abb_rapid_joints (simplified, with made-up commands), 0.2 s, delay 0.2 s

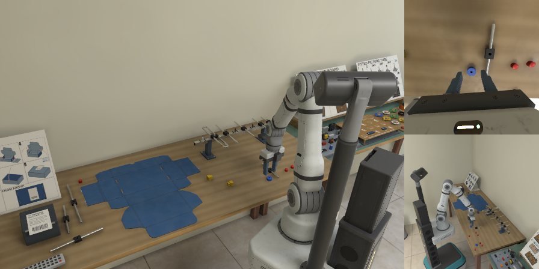R joints 37 11 136 0 33 -25, 336 -208 49, 0 0 -100, -22 -98 0, 44. Torso joints 386. Base. Camera -329 1009 1003, 58 -65 -49, -74 -68 2
MoveAbsJ [37.0,10.8,136.3,0.1,32.8,-24.7], v10, fine, tool0;
g_MoveTo 43.9;
Set_torso [386.1];
Set_base [0.0,0.0,0.0];

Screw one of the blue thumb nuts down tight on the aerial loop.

MoveAbsJ [37.3,12.2,137.4,0.2,30.4,-25.0], v30, fine, tool0;
